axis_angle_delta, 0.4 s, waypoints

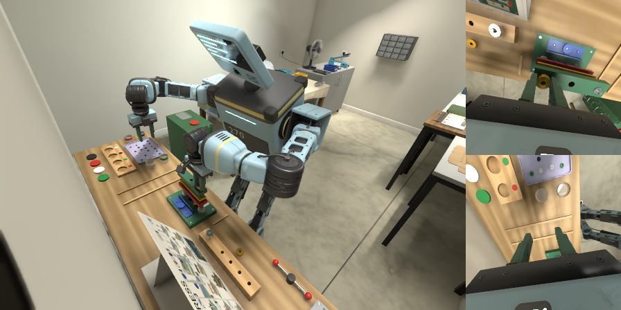R 414 -342 221, -1 -1 -100, -99 11 1, 46. L 415 38 171, -1 -1 -100, -9 -100 1, 25. Base. Camera 804 539 761, -62 -54 -58, -68 73 5

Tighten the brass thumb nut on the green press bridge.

right position: 0.0 0.0 0.1; rotation: -0.22 -0.98 -0.03 0.6
left position: 0.0 0.1 0.1; rotation: -0.01 -0.01 -1.00 50.1; gripper: 2.2
base: 0.0 0.0 0.0
